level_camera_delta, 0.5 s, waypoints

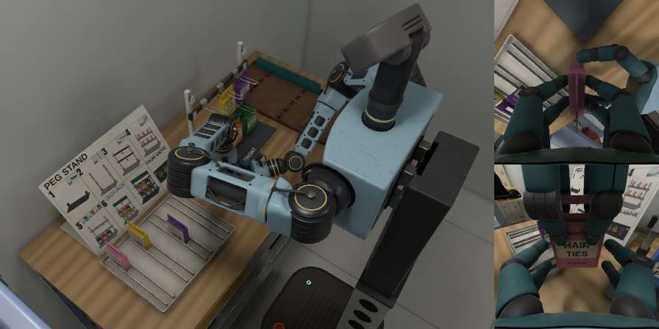R -54 1111 836, -95 21 -21, -22 0 98, 79, tips 19 -48 131, 19 47 131, -19 48 131, -19 -48 131. L -70 1072 833, 0 100 0, 98 0 20, 17, tips 19 17 131, 19 -17 131, -19 -16 131, -19 17 131. Base. Camera 2015, 0 77 63, 100 0 0

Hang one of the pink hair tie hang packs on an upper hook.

R488500497500500500493t500504500i500496500m500495500r500505500 L500500500500500500485t500494498i500509497m500511496r500490497 B500500500
